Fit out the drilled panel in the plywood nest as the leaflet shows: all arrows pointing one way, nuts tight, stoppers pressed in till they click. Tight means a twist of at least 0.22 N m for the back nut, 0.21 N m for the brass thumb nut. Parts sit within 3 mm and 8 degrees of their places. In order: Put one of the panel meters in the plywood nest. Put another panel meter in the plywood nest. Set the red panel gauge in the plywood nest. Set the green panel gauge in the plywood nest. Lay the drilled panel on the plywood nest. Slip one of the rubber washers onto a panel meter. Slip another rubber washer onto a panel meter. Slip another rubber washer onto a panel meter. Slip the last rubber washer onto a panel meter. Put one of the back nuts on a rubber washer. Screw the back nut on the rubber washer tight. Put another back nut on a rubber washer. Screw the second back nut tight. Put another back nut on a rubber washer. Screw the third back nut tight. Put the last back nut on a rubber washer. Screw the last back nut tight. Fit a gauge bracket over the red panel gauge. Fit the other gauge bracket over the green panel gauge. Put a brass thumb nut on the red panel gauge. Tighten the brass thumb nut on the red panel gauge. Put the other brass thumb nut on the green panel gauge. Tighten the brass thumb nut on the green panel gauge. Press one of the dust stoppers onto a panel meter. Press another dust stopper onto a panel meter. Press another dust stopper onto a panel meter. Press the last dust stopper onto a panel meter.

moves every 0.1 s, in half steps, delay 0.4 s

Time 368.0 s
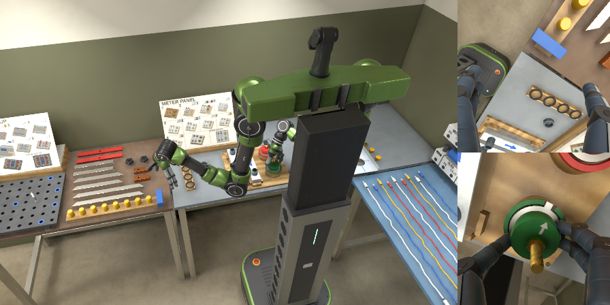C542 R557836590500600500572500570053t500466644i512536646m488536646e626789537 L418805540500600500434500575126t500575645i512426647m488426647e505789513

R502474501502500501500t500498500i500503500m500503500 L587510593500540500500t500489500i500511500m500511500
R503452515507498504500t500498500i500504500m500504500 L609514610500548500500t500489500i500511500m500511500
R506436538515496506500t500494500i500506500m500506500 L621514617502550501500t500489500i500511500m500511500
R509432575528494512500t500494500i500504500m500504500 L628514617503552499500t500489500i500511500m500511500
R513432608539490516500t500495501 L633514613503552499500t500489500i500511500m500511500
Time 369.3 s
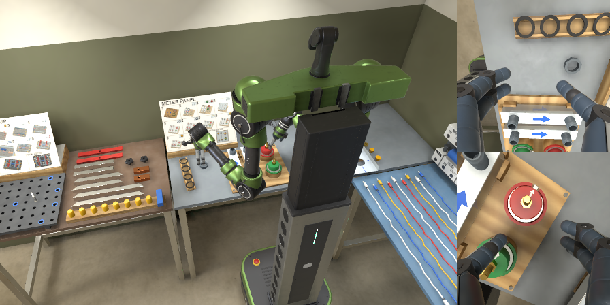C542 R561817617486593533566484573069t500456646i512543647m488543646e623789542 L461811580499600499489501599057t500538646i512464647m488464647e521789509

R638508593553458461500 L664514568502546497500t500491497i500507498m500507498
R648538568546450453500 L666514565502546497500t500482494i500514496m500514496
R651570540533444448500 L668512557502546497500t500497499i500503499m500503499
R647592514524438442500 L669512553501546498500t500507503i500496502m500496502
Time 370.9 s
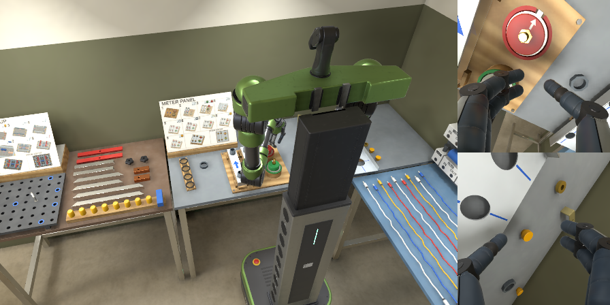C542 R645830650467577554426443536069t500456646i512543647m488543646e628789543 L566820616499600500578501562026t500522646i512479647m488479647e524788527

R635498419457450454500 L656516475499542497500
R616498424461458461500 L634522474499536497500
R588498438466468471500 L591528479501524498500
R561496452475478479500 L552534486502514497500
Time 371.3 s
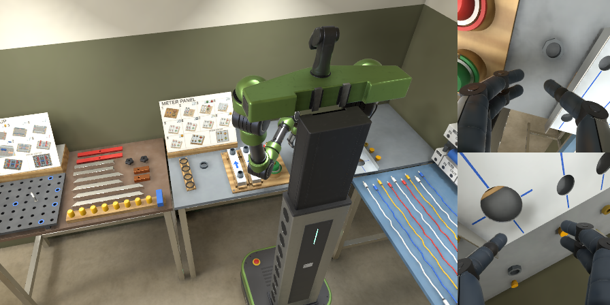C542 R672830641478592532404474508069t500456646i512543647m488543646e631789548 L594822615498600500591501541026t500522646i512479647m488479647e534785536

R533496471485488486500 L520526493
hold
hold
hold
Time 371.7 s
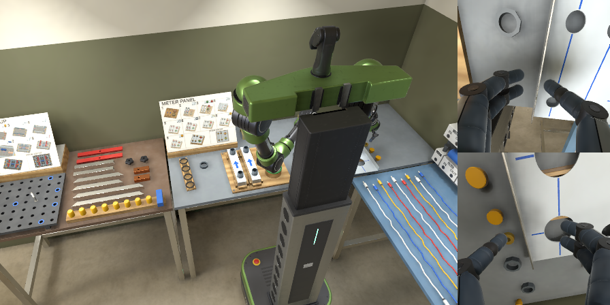C542 R693830629494600507401495487069t500456646i512543647m488543646e634788550 L616826611499600500598501521026t500522646i512479647m488479647e544780542

hold
hold
hold
R497498498
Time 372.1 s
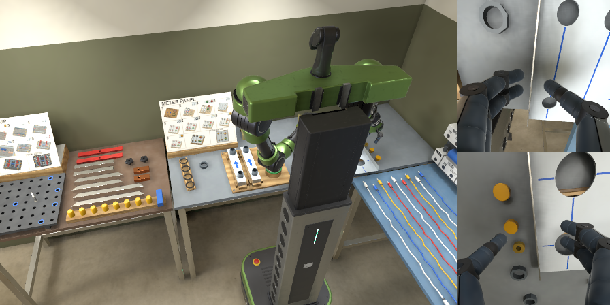C542 R697830625500600500402500482069t500456646i512543647m488543646e634788550 L619829611500600500598500518026t500522646i512479647m488479647e545780542

R495498497
hold
hold
hold
R498514499t500504500i500496500m500496500 L498516499
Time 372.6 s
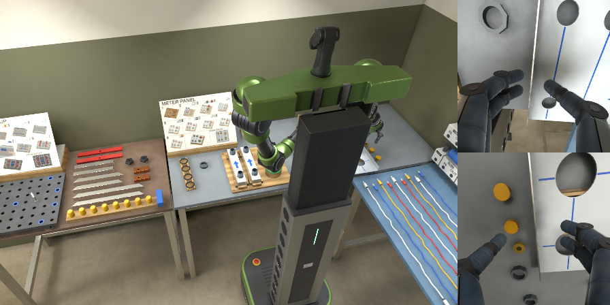C542 R697830625500600500402500482069t500456646i512543647m488543646e634788550 L619829611500600500598500518026t500522646i512479647m488479647e545780542

R497532498t500512500i500488500m500488500 L497536498
R497556498t500512500i500488500m500488500 L497560498499500502500
R497570498t500512500i500488500m500488500 L497574498
R498566499t500512500i500488500m500488500 L497570498
R498552499500500500500t500504499i500497500m500497500 L497554498
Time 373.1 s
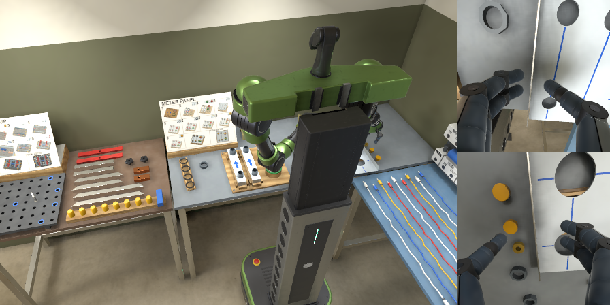C542 R697830625500600500402500482068t500457646i512542647m488542646e634788549 L619830611500600500598500518026t500522646i512479647m488479647e545780542

R498530499t500515495i500489497m500489497 L497532498
Rt500502500i500498500m500498500
Rt500512497i500490498m500490498
Rt500498502i500500501m500500501 L499500497
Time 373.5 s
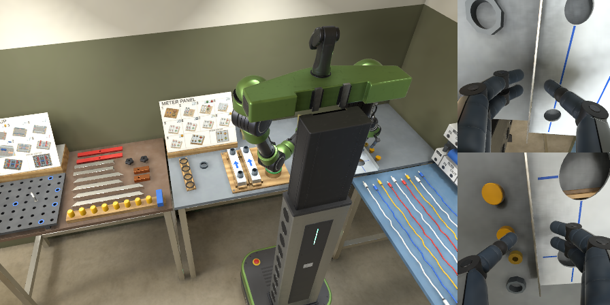C542 R696840625500600500402500482038t500472646i512527647m488527647e633788549 L619840611499600500598501518026t500522646i512479647m488479647e545780542

Rt500507498i500494499m500494499
Rt500495502i500503501m500503501
Rt500501502i500497501m500498501 Lt500495500i500505500m500505500
Rm500498501
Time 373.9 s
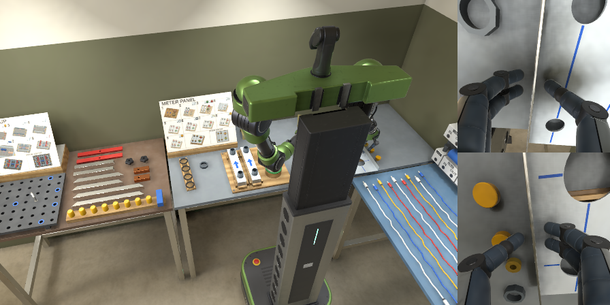C542 R696844626500600500402500482023t500480644i512521646m488521646e633788549 L618844611499600500598501518026t500522646i512479647m488479647e545780542

Rt500503501 Lt500495500i500505500m500505500
Rt500505500i500495500m500496500 Lt500495500i500505500m500505500
Rt500506500i500495500m500496500 Lt500495500i500505500m500505500
Rt500506500i500495500m500496500 Lt500495500i500505500m500505500
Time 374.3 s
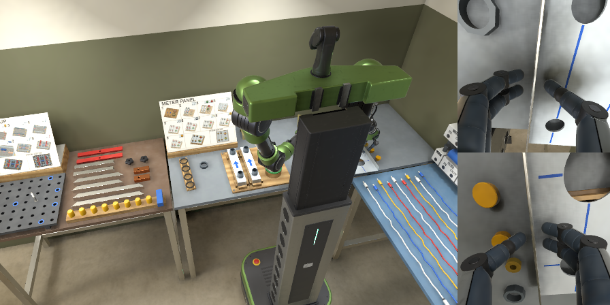C542 R696844626500600500402500482020t500481645i512519646m488519646e633788549 L619845611499600500598501518024t500521646i512480647m488480647e545780542

Rt500505500i500495500m500496500 Lt500495500i500505500m500505500
Rt500506500i500495500m500496500 Lt500495500i500505500m500505500
Rt500505500i500495500m500496500 Lt500495500i500506500m500506500
Rt500500499i500495500m500495500 Lt500499500i500501500m500501500
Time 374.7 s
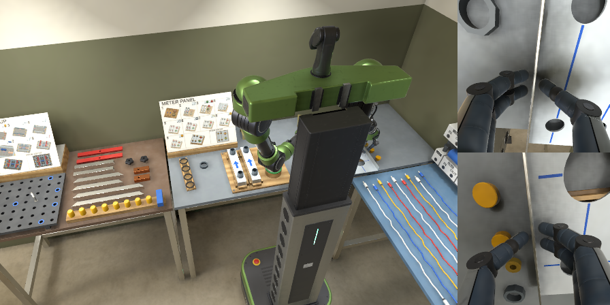C542 R696844626500600500402500482010t500486646i512513647m488514646e633788549 L619845611499600500598501518011t500514646i512486647m488486647e545780542

Ri500500499m500495500 Lt500488493i500510495m500510495
Rt500502499i500498499m500500499 Lt500476485i500519489m500519489
Rt500516493i500490495m500492496 Lt500469478i500525485m500525485
Rt500527485i500480490m500483491 Lt500471480
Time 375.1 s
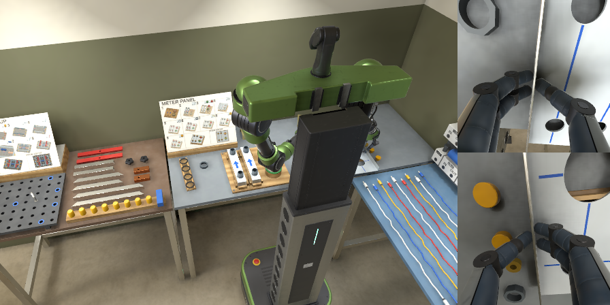C542 R696844626500600500402500482001t500491646i512509647m488510646e633788549 L619845611499600500598501518001t500509646i512491647m488491647e545780542

R499490497t500533477i500473485m500476486 L499490497
R498480496t500532478 L499478497
R498458496t500531479 L499456497
R498430499 L498428499
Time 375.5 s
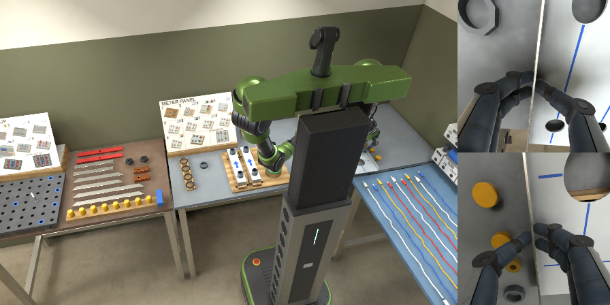C542 R696845626500600500402500482000t500492646i512508647m488508646e633788549 L619845611499600500598501518000t500507644i512493646m488493646e545780542

R498404496 L499404497
R498382499 L498382499
R489376498 L491376499
R473382503 L474380501
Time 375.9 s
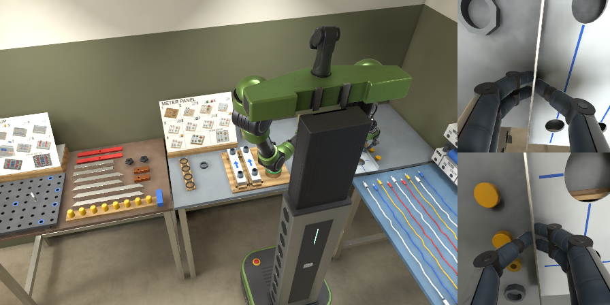C542 R696843626499600500402499482000t500494645i512507646m488507646e633788549 L619843611499600500598501518000t500507644i512493646m488493646e545780542

R447408508 L448406506
R416440513500498500500 L418438510
R393468516 L395468513498498499500
R382486519 L382484515
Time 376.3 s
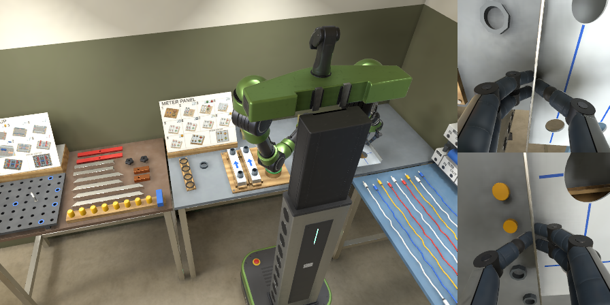C542 R696827626500600500402500482000t500494645i512507646m488507646e634788550 L618828611499600500598501518000t500507644i512493646m488493646e545780542

R385492518500498500500 L386492512
R398494516 L398494512500498500500
R418494512 L419494508
R439496508501498503500 L440494507
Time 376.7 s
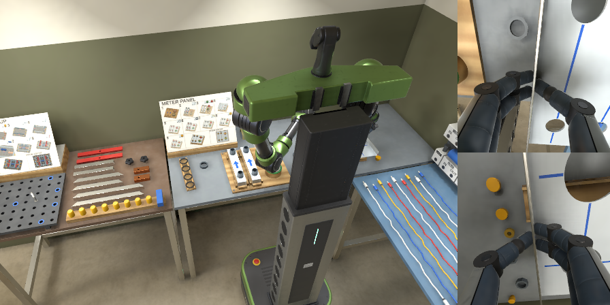C542 R686816628500600500402500481000t500493645i512507646m488507646e633788551 L608816613499600500598501519000t500507644i512493646m488493646e541782541

R461496503 L461494503
hold
R489494498
hold
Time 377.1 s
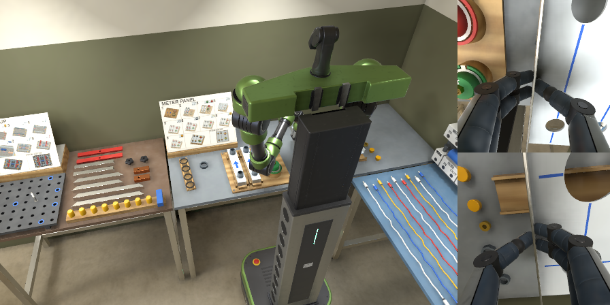C542 R669816631500600500402500480000t500494645i512507646m488507646e629789549 L591816615500600499598500520000t500507644i512493646m488493646e534784539

hold
hold
hold
B500505500
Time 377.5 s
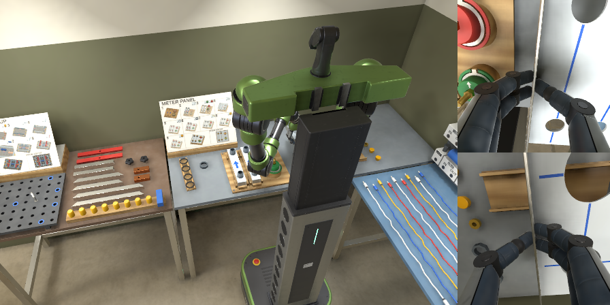C542 R664816632499600500402499480000t500494645i512507646m488507646e629789549 L587816616499600499598501520000t500507644i512493646m488493646e532784538

B500514500
B500526499
B500536499
B499545499
B499553500
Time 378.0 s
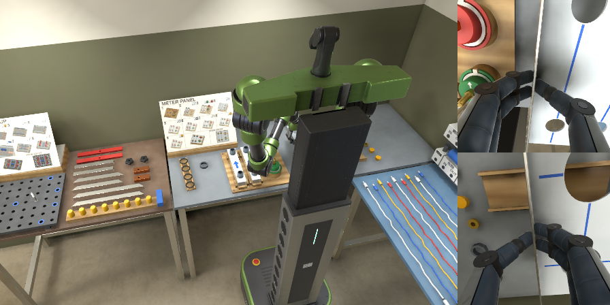C542 R664816632499600500402499480000t500494645i512507646m488507646e628789549 L586816615499600499598501520000t500507644i512493646m488493646e532784538

B499559499
B499564499
Rt500530480i500473485m500476486 B499568499
Lt500472482 B500570499
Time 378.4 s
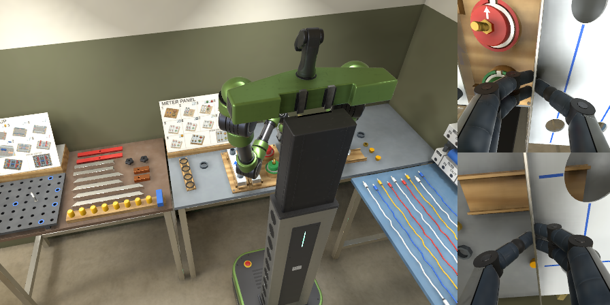C542 R648816628499600500402499480000t500494645i512507646m488507646e615789545 L570816611499600499598501520000t500507644i512493646m488493646e518785534

B500570498
B499568499
B499565499
B499560499
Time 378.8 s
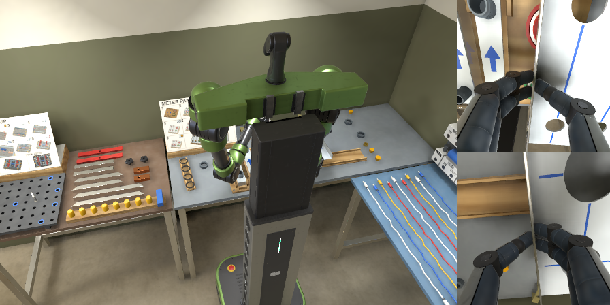C542 R622816621499600500402499480000t500493645i512507646m488507646e589789539 L544816605499600499598501520000t500507644i512493646m488493646e493784528

B499553499
B499546499
B500537499
B500527500
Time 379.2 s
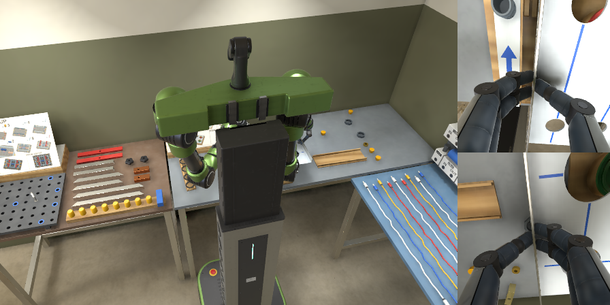C542 R594816614499600500402499481000t500493645i512507646m488507646e561789532 L516816598499600499598501519000t500507644i512493646m488493646e465784522

B500517500
hold
hold
hold
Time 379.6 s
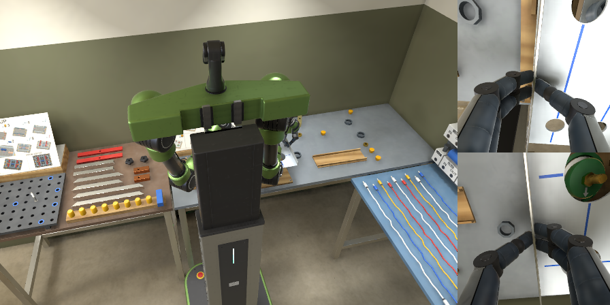C542 R577816609499600500402499481000t500493645i512507646m488507646e542789527 L499816593500600499598500519000t500507644i512493646m488493646e446784517

hold
hold
hold
R488492500 L489494496
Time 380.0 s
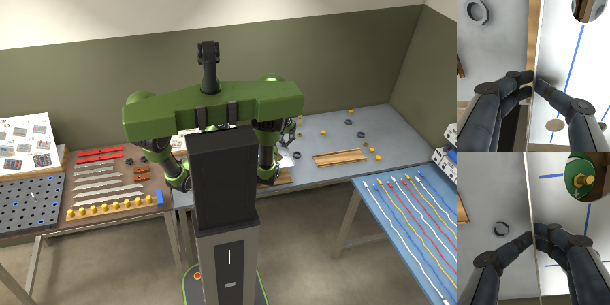C542 R574816609499600500402499481000t500493645i512507646m488507646e538789526 L497816593499600499598501519000t500507644i512493646m488493646e441784516

R485496505500498500500 L485496498500498500500
R481512509500496500500 L482510499500496500500
R479526508 L481526501
R483538506500496500500 L485538498
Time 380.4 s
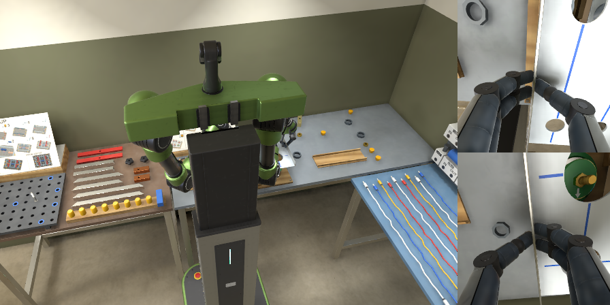C542 R574816609499600500402499481000t500493645i512507646m488507646e538789526 L497816593499600499598501519000t500507644i512493646m488493646e441784516

R487540502 L490540497
R494532499 L495532497
R498522496 L498524496
R499510497
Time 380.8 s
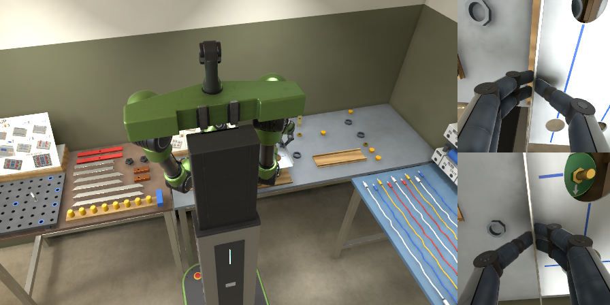C542 R572819610499600500402499479000t500494645i512507646m488507646e538789526 L494819593499600499598501521000t500507644i512493646m488493646e440785515

hold
hold
hold
Rt500530481i500473484m500475486 Li500525485m500525485
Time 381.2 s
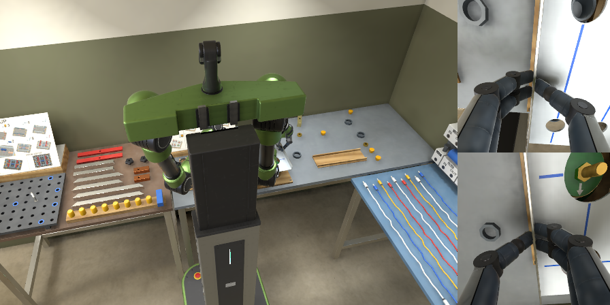C542 R571825611499600499402499478000t500493645i512507646m488507646e537789525 L493825593499600499598501521000t500507644i512493646m488493646e439785514

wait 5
R500496496 L499498497
R502500497 L501502498
R502504497 L501506498
R504506498 L501506498
R501508498 L501506498
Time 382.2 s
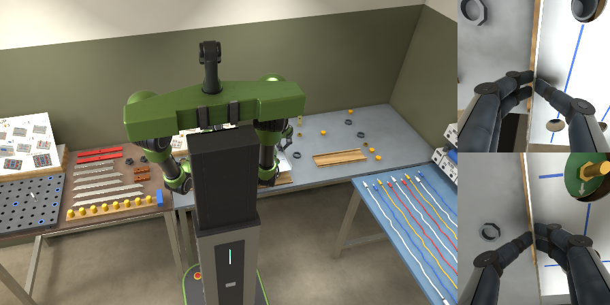C542 R571825611499600499402499478000t500493645i512507646m488507646e537789524 L494825593499600499598501521000t500507644i512493646m488493646e439786514

R501508498 L501508498
R499508497 L499510497
R499508497 L498510496t500473483
R498508496 L498508496
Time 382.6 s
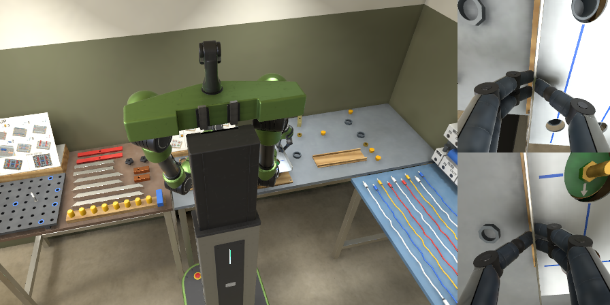C542 R571827611499600499402499479000t500493645i512507646m488507646e537789524 L494827593499600499598501521000t500507644i512493646m488493646e439785514

R499508497 L498508496
R499508497 L498508499
R499508497 L499510497
R499508497 L499510497
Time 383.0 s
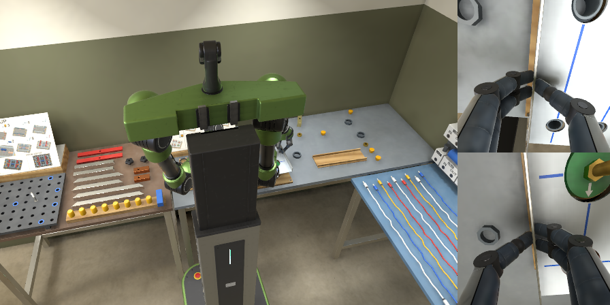C542 R572829611499600499402499478000t500493645i512507646m488507646e537789524 L494829594499600499598501521000t500507644i512493646m488493646e439786513

R498508496 L498508496
R498508496 L498508496
R498508496 L497508498
R499510497 L499508497
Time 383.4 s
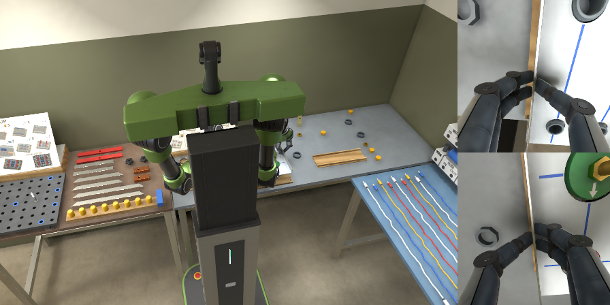C542 R572831611499600499402499478000t500493645i512507646m488507646e537789524 L494832594499600499598501521000t500507644i512493646m488494646e439786513

R499510497 L499508497
R499510497 L499508497
R499508497 L498510496
R499506497t500529482i500472483m500475485 L498506496
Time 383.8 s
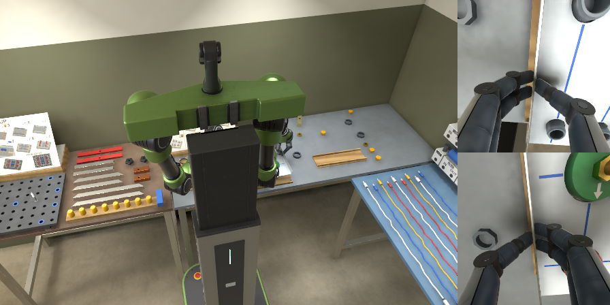C542 R572834611499600499402499479000t500493645i512507646m488507646e537789523 L494834594499600499598501521000t500507644i512493646m488494646e439786513

L498502496
R499494497 L499494497
hold
hold
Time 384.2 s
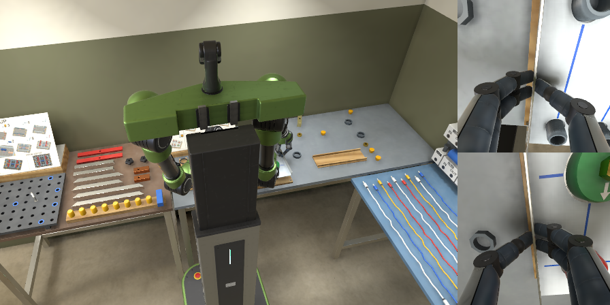C542 R572836611499600499402499479000t500493645i512507646m488507646e537789523 L494836594499600499598501521000t500507644i512493646m488494646e439786513

hold
hold
hold
R499498497t500516492i500485493m500487493 L499498497t500485493i500513494m500513494
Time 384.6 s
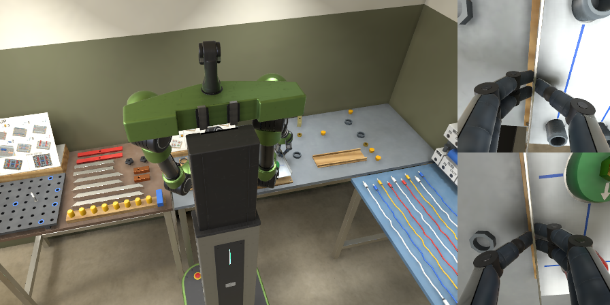C542 R572836611499600499402499479000t500493645i512507646m488507645e537789523 L494836594499600499598501521000t500507644i512493646m488494646e439786513

Rt500500499i500499500m500499500 Lt500501500i500501500m500501500
Rt500499500i500501500m500501500 Lt500501500i500499500m500499500
Rt500498500i500502500m500502500 Lt500502500i500498500m500498500
Rt500497500i500503500m500503500 Lt500503499i500497499m500497499
Rt500492500i500508500m500508500 Lt500508500i500492500m500492500
Rt500492500i500508499m500509500 Lt500517500i500483500m500483500
Rm500505500 Lt500523501i500477501m500477501
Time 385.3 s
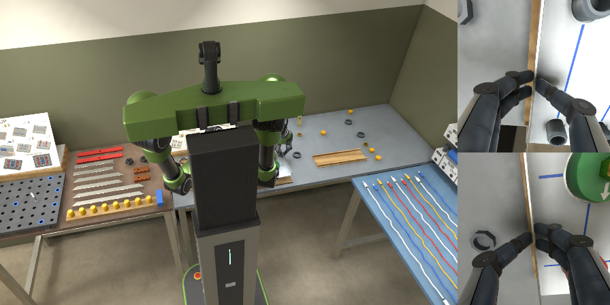C542 R572836611499600500402499478000t500491645i512508647m488508646e537789523 L494836594499600499598501521000t500509645i512492646m488492646e439786513

Ri500502500 L497498498t500521500i500479500m500479500
Lt500513500
Lt500506500i500493500m500493500
hold
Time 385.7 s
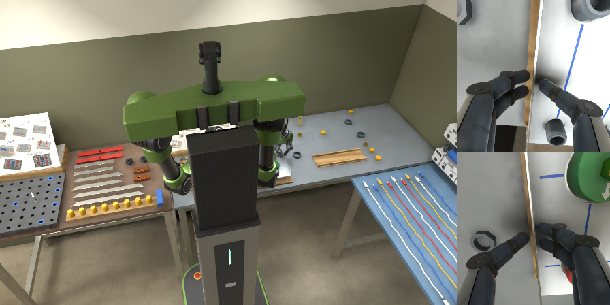C542 R572836611499600499402499478013t500485645i512515647m488515646e537789523 L494836594499600499598501521017t500518645i512484646m488484646e439786513

R499492497503500499500 L499492497
R498484496508500498500 L499482497
R499468495515508495500 L488466500
R502450489520520493500 L472448504500498500500
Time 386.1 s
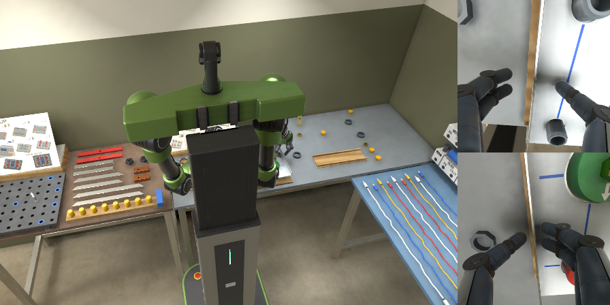C542 R572836611499600499402499478017t500482645i512517646m488517646e537789523 L494836594499600499598501521057t500538645i512464646m488464646e439786513

R505442484527540493500 L440442516
R510450476535562495500 L405448528500496500500
R513464470542580499500 L373462539
R516474468549592503500 L352478543500496500500
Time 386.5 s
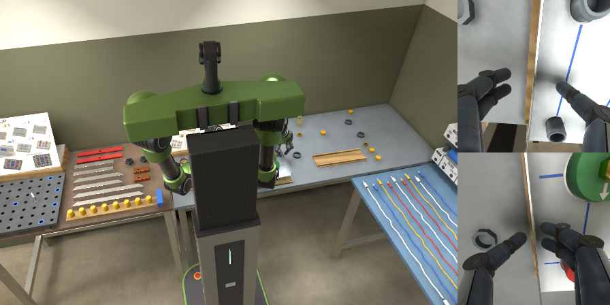C542 R572834611500600503402500479017t500482645i512517647m488517646e537789521 L494834594499600499598501521059t500538645i512463647m488463647e439786513

R517480466552596507500 L341488546500496500500
R517486466556598512500 L337494548502496501500
R517488466557596517500 L337502548502496501500
R519490464559596523500 L340514548502496501500
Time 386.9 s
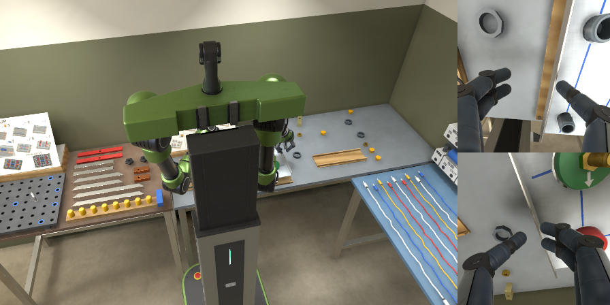C542 R573827608506598519400504508017t500482645i512517647m488517646e535789516 L482826598500600499597501522059t500538645i512463647m488463647e436786514

R519490464557594529500 L349528544500496500500
R520488465556592535500 L368542539500496500500
R520484465553590540500 L397548530500496500500
R519484464553588545500 L428544520
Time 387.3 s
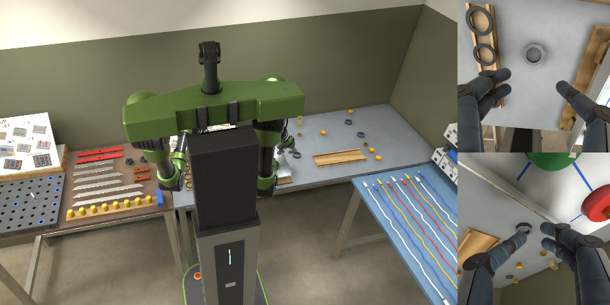C542 R576824604517589542418489556017t500482645i512517647m488517646e534789508 L457825606500600500597500524059t500538645i512463647m488463647e430785517

R519482464550588550500 L454530510
R519482464547588555500 L476516505
R520480465542588559500
R520482465540586563500
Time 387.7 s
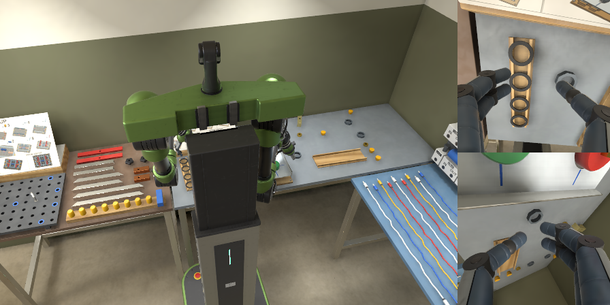C542 R579822599528577557459456580017t500482645i512517647m488517646e531789501 L435831612501600499596499527059t500538645i512463647m488463647e425783522

R520480465540586563500
R517480466540584563500
R517480466540586563500
R516480465540586563500
